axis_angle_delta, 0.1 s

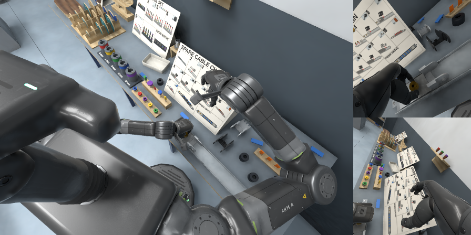R 408 -78 331, 14 11 -98, 76 63 17, 76, tips 15 1 124, 24 92 126, 7 92 125, -10 41 66, -22 39 60. L 331 -28 34, 1 0 -100, -94 34 -1, 11, tips 16 -28 124, 16 -64 125, 6 -45 63, -10 -43 56, -22 -42 51. Base. Camera 48 -163 817, 39 25 -88, 49 -87 -3

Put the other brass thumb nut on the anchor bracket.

right position: 0.0 0.0 0.0; gripper: 7.7; thumb: 0.0 0.0 0.0; index: 0.0 0.0 0.0; middle: 0.0 0.0 0.0; little: 0.0 0.0 0.0
left position: 0.0 0.0 0.1; gripper: 1.5; thumb: 0.0 0.3 0.0; index: 0.0 -0.2 0.0; middle: 0.0 0.0 0.0; ring: 0.0 0.0 -0.1; little: 0.0 0.0 0.0
base: 0.0 0.0 0.0
